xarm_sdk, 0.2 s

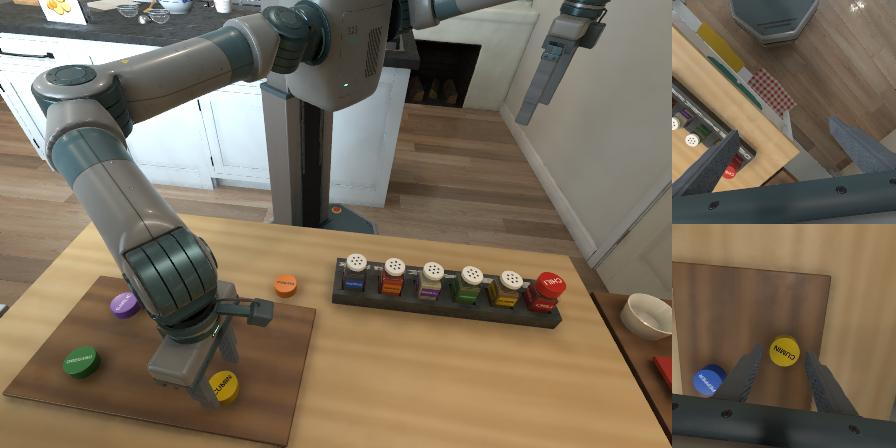R 448 -734 58, 0 0 -100, 49 -87 0, 60. L 586 -17 318, 0 0 -100, 0 100 0, 128. Base. Camera 703 -800 593, -45 58 -68, 75 65 5
right.set_servo_cartesian([448.0, -733.6, 57.8, -179.9, -0.3, 29.0])
right.set_gripper_position(400)
left.set_servo_cartesian([586.1, -17.0, 318.0, 179.9, -0.1, -180.0])
left.set_gripper_position(850)
base.move(0.0, 0.0, 0.0)

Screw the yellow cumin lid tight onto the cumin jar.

right.set_servo_cartesian([446.8, -735.6, 58.1, -180.1, -0.2, 29.5])
left.set_servo_cartesian([585.9, -16.8, 318.2, 179.9, -0.1, -180.0])
